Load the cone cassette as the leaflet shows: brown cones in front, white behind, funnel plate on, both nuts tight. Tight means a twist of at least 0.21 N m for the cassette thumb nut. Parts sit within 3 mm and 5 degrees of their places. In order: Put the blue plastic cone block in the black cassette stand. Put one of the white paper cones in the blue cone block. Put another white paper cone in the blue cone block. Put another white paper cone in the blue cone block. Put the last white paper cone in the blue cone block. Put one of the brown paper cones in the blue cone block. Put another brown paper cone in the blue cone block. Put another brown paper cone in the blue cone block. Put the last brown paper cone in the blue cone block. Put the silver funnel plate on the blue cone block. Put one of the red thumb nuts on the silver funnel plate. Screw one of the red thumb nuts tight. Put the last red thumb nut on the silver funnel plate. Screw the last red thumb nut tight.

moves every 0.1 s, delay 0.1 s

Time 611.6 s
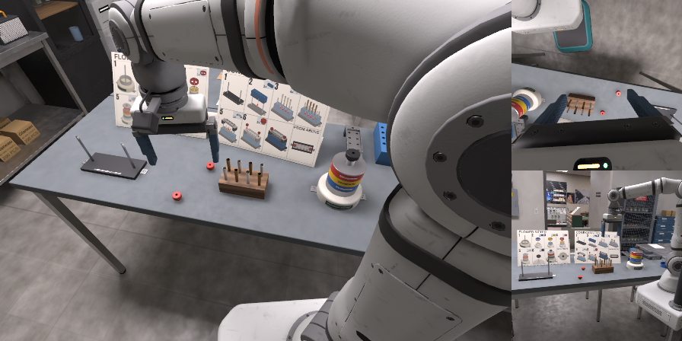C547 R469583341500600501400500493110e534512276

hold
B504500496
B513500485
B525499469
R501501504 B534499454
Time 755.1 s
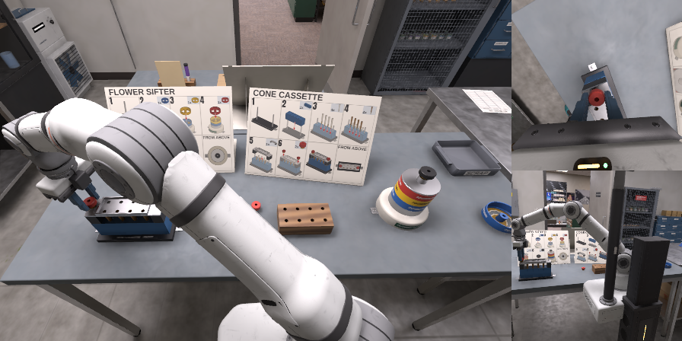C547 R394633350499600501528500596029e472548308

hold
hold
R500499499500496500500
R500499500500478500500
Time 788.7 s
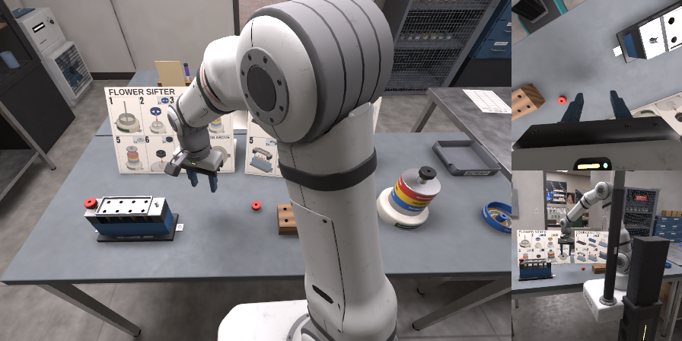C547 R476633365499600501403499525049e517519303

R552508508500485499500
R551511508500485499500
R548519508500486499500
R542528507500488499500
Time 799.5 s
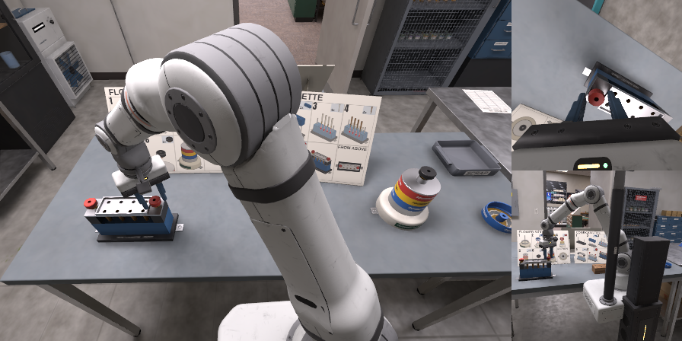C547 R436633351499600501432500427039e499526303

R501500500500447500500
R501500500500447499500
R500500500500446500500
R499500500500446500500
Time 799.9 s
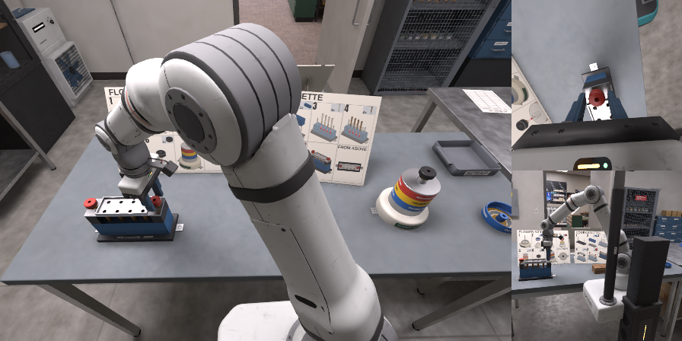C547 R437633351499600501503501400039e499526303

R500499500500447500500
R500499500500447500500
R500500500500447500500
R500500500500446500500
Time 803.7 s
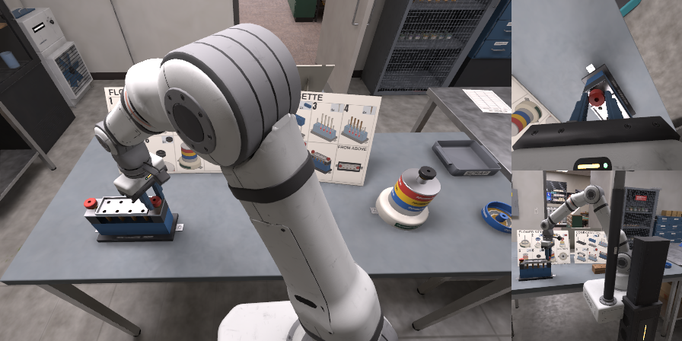C547 R437633351500600501438501422029e499526303

R499500500500554500500
R499500501500554500500
R500500501500554500500
R500500501500554500500
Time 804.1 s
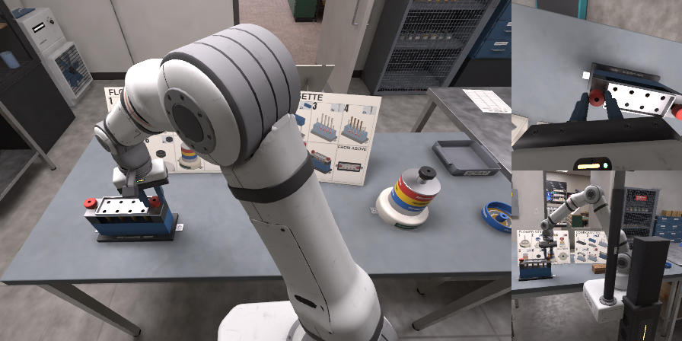C547 R436633351500600501401500488029e499526303

R500500501500553500500
R500500501500553500500
R500500501500554500500
R500500501500554500500
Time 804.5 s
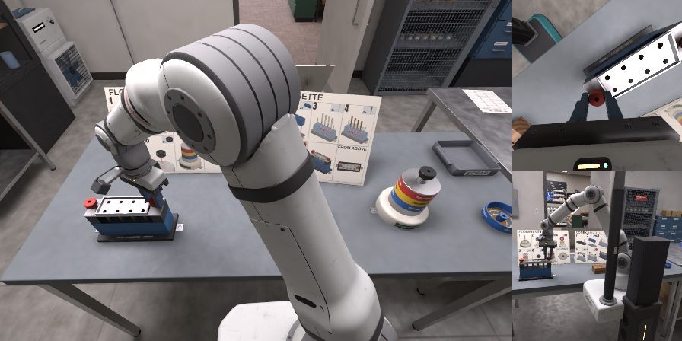C547 R436633351499600500428499569029e499526303

R500500500500554500500
R500500500500553500500
R501500500500553500500
R501500500500554500500
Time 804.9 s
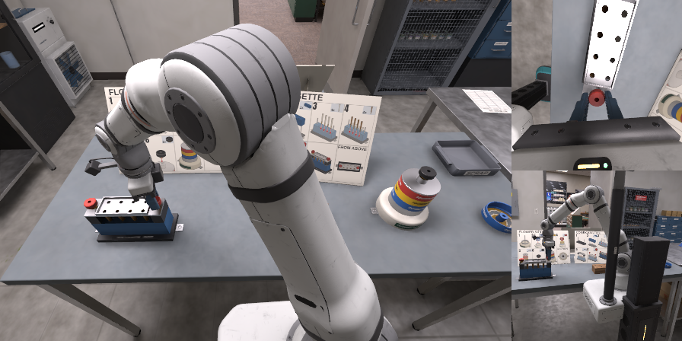C547 R436633351499600501487499599029e499526303

R501500500500550500500
R501500500500532500500
hold
R501500500500502500500
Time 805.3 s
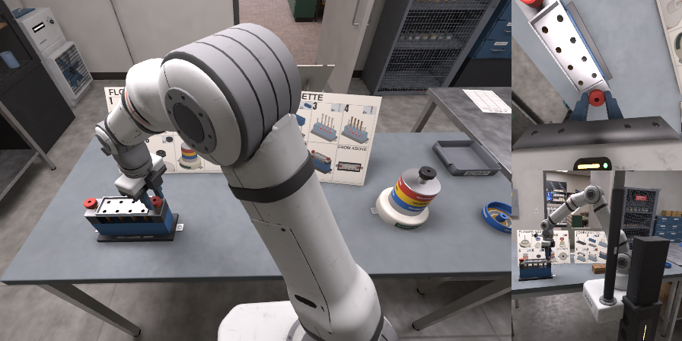C547 R437633352499600501544500590029e499526303

hold
R501500500500500500510
hold
hold
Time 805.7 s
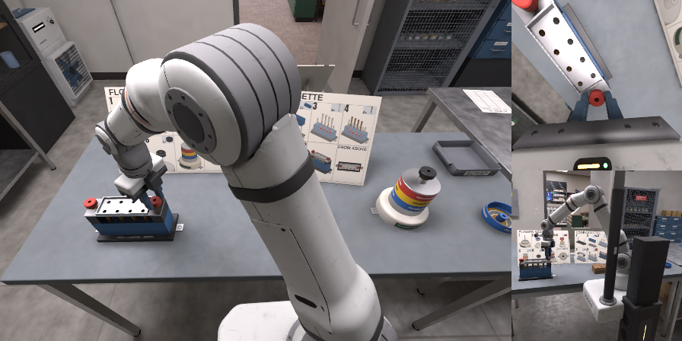C547 R437633352499600501544500590033e499526303

R500500500
R499500499500496500500
R500500499500478500500
R500500500500459500500
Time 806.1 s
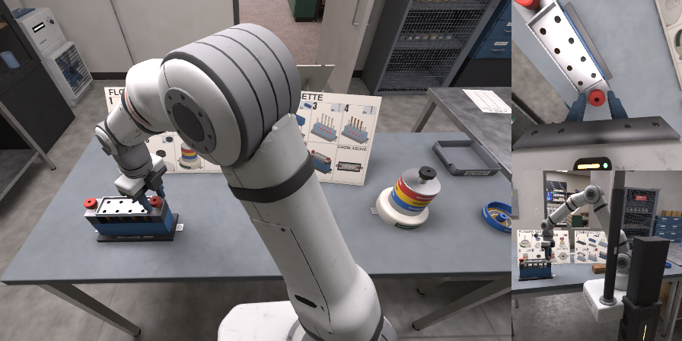C547 R437634351499600501533499595039e499526303

R500500500500449500500
R500500500500446500500
R500500500500446500500
R500499500500447500500
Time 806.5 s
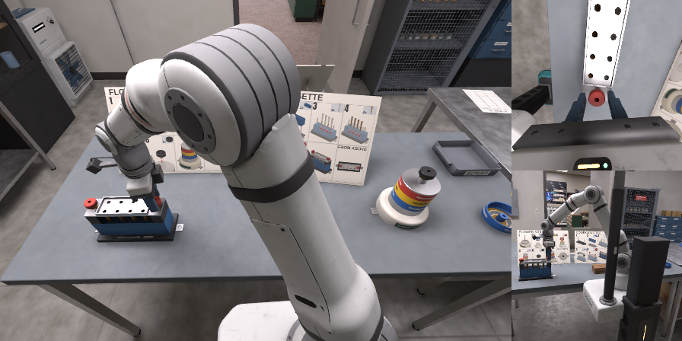C547 R436634351499600501450499586039e499526303

R500499500500447500500
R500500500500446500500
R500500500500446500500
R500500500500447500500
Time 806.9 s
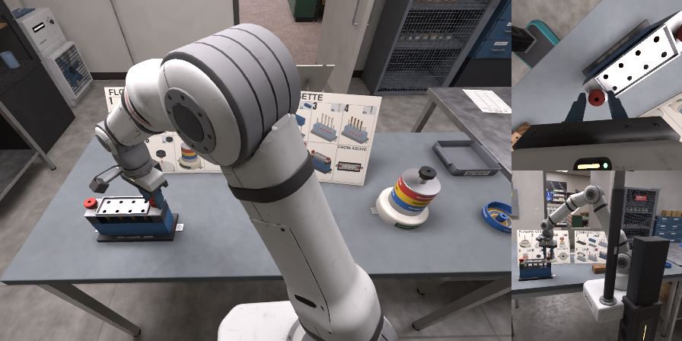C547 R436634351499600501406499535039e499526303

R500500500500447500500
R500500500500446500500
R500500500500446500500
R500500500500447500500
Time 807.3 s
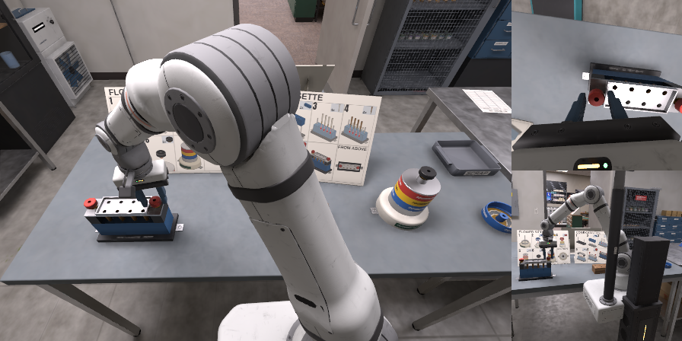C547 R436634351499600501413500450039e499526303

R500500500500447500500
R500499500500446500500
R500499500500446500500
R501500500500447500500
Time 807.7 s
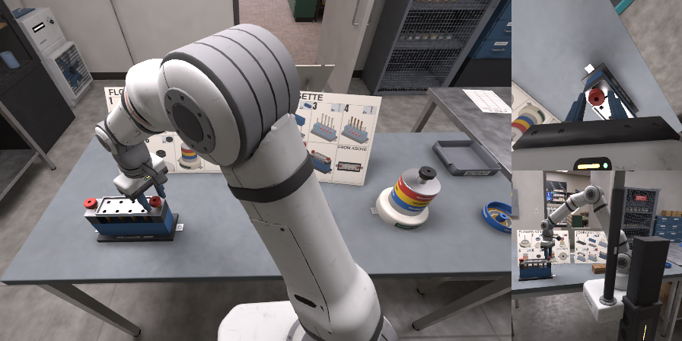C547 R436633352499600500465500406039e499526303

R501500500500447500500
R500500500500446500500
R500500500501446500500
R500500500501447500500
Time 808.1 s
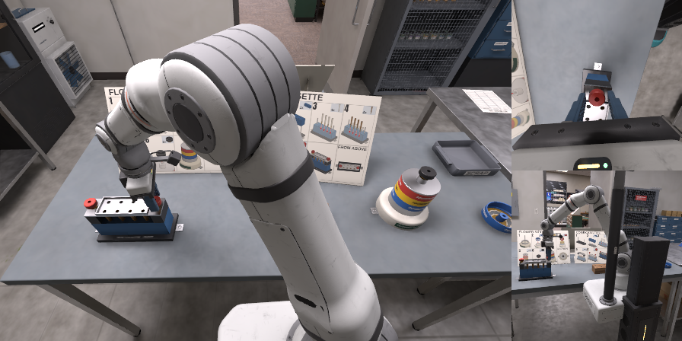C547 R437634352500600501541501409039e499526303

R500499499500447500500
R500499500500447500500
R500500500500446500500
R500500500500446500500
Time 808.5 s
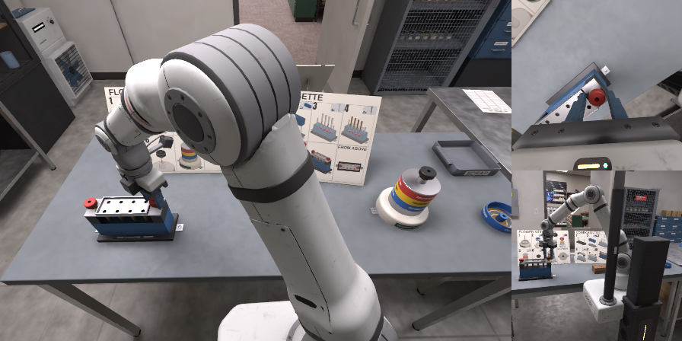C547 R437633352500600501596501473039e499526303

R500500500500447500500
R500500500500447500500
R500500500500446500500
R500500500500450500500
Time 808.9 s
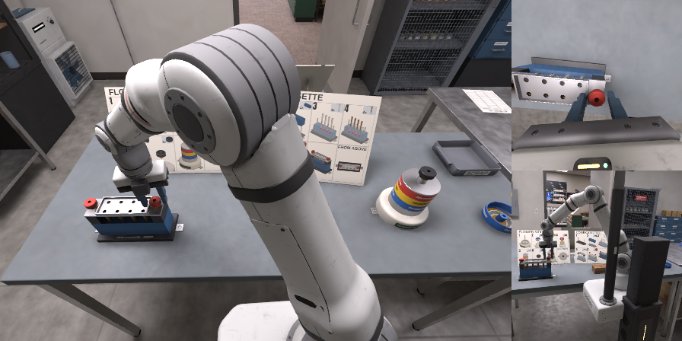C547 R437633352500600501592500540039e499526303

R500500500500468500500
hold
hold
hold
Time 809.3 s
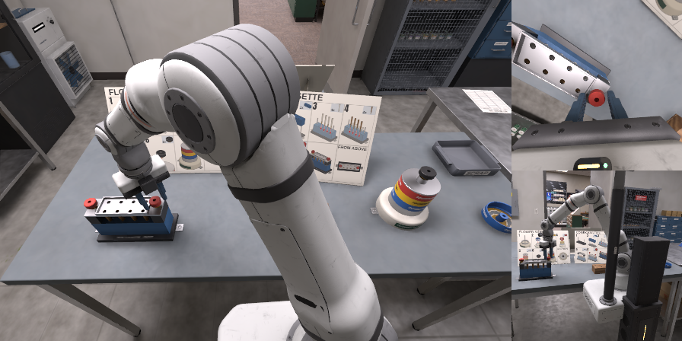C547 R437634352500600501577500564039e499526303

R500499500500500500478
hold
hold
hold
hold
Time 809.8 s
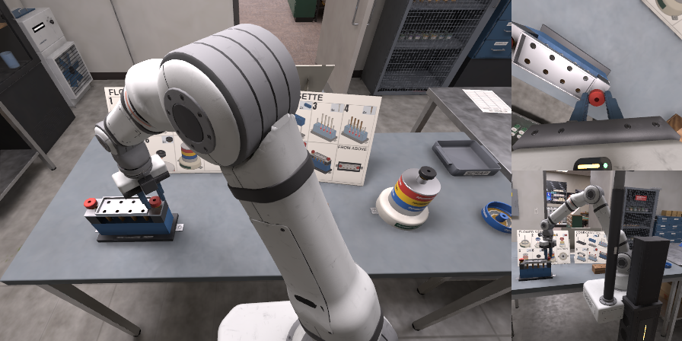C547 R436633352500600501577500564029e499526303

hold
R500500500500512500500
R500500500500533500500
R500500500500548500500
R500500499500552500500
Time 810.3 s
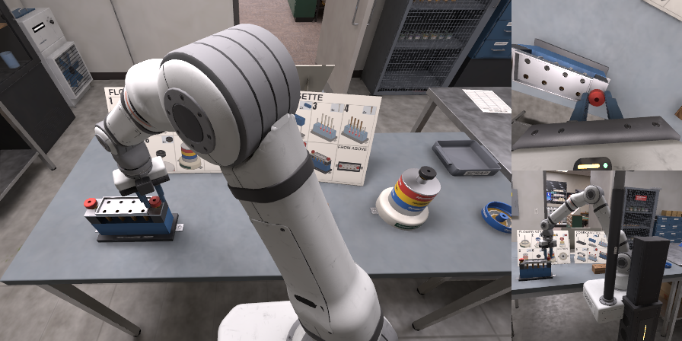C547 R437633352500600501598500520029e499526303

R500500499500553500500
R500500499500554500500
R500500499500554500500
R500500499500553500500
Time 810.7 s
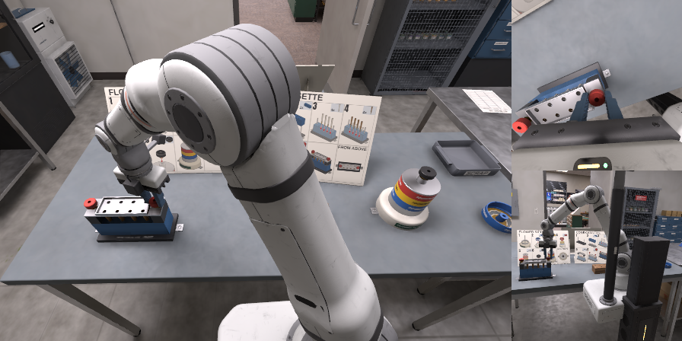C547 R437633351500600501588501453029e499526303

R500500500500553500500
R500500500500554500500
R499500500500554500500
R499500500500554500500
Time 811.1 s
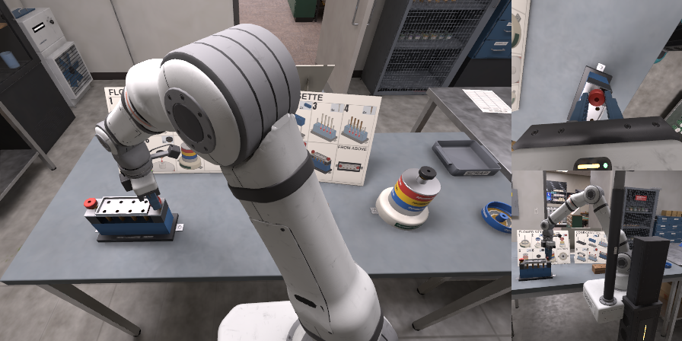C547 R437633352500600501530501405029e499526303

R499500500500553500500
R499500500500553500500
R499500500500554500500
R499500500500554500500
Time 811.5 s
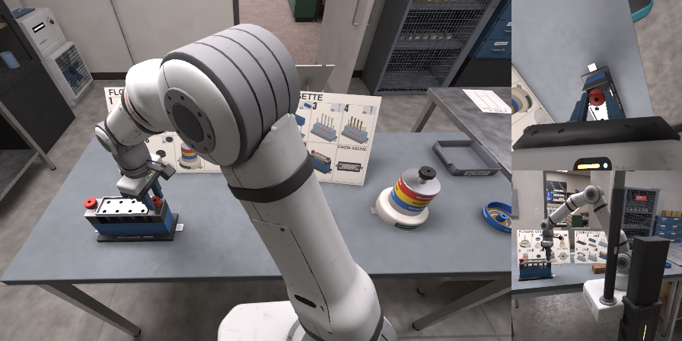C547 R437634351500600501454500411029e499526303

R499500500500553500500
R499500500500553500500
R500500500500554500500
R500500500500554500500
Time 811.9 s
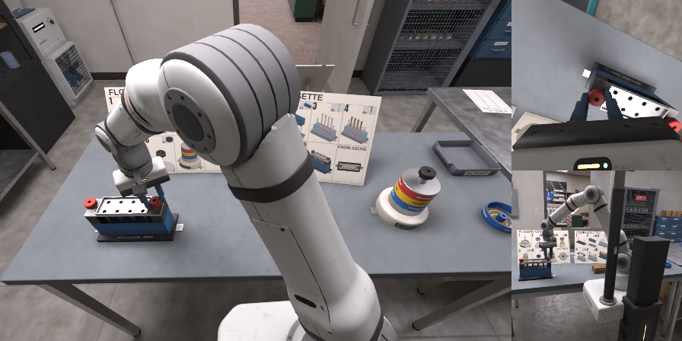C547 R437634351499600501405500469029e499526303

R500501501500553500500
R500501501500553500500
R500501501500554500500
R500501501500554500500
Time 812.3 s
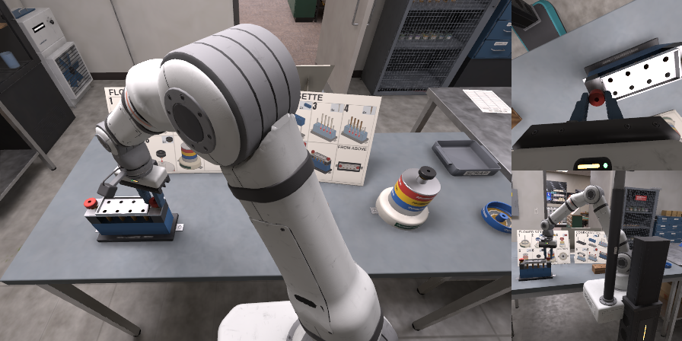C547 R436634352499600501411499545029e499526303

R500501500500554500500
R500501500500553500500
R500501500500553500500
R500501500500554500500
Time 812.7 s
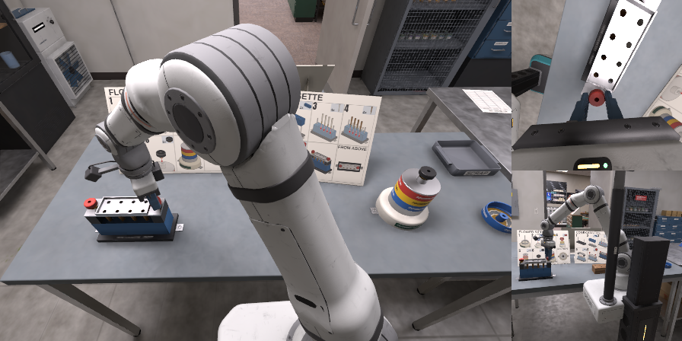C547 R436634351499600501468499595029e499526303

R500501500500554500500
R500501500500553500500
R500501500500542500500
R500501500500521500500
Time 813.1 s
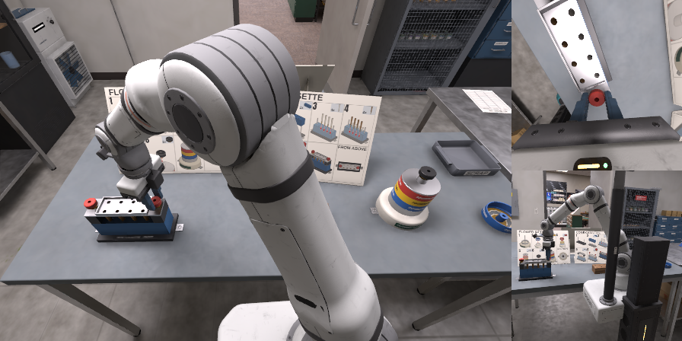C547 R436634352499600501539499592029e499526303

hold
hold
R500501500500500500510
hold
hold
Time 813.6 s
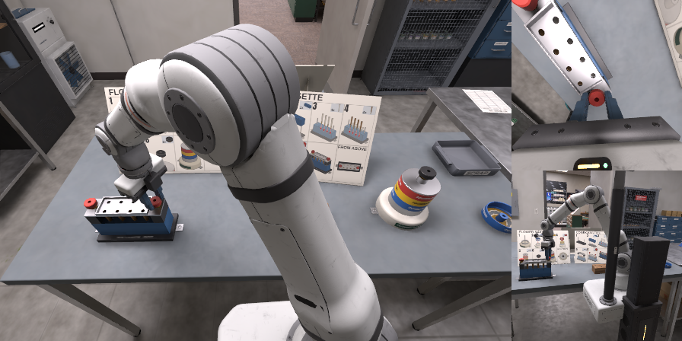C547 R436634352499600501544499590031e499526303

hold
R500499500500496500500
R501499499500478500500
R500500500500458500500
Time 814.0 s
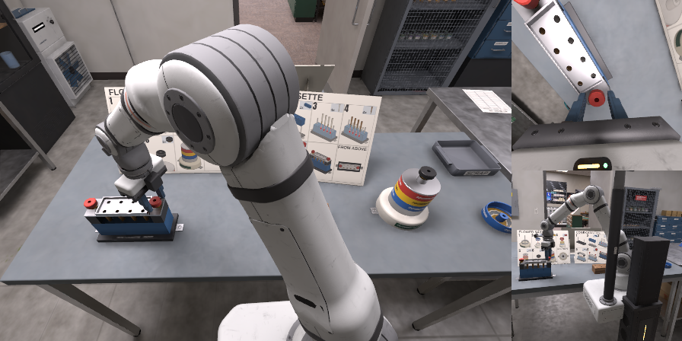C547 R437634351499600501524499597039e499526303

R500500500500448500500
R500500500500447500500
R500499500500447500500
R500500500500447500500
